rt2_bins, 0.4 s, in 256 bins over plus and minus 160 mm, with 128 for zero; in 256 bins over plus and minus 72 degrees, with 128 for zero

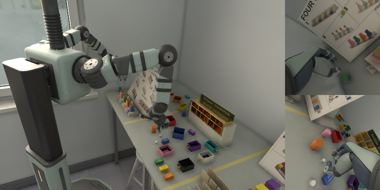R 348 -392 42, -1 -1 -100, 100 0 -1, 12, tips 14 22 90, 14 56 91, 6 37 62, -8 34 55. L 645 137 125, -1 0 -100, -86 50 0, 22, tips 12 -22 104, 20 -57 106, 5 -57 105, -8 -33 56. Base. Camera -420 -781 708, 74 50 -46, 57 -82 2

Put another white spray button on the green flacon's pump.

0 128 128 124 128 128 128 217 128 128 128 128 128 128 128 128 128 128 128 128 128 128 128 128 128 128 185 128 128 128 128 128 128 128 128 128 128 128 128 128 128 128
